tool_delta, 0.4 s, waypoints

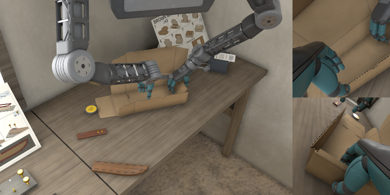R 176 935 1167, -1 100 0, -96 -1 -27, 39, tips 15 21 124, 21 75 125, 4 75 125, -12 74 121. L 14 854 1040, -1 100 0, 23 1 -97, 36, tips 15 -21 124, 21 -73 125, 4 -73 126, -12 -73 122. Base. Camera 966, 1 65 76, 100 -1 0

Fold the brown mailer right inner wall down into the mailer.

R500494507501500500485t500504500i500497500m500498500r500499500 L500500500500500500501t500500500i500500500r500500500 B500500500
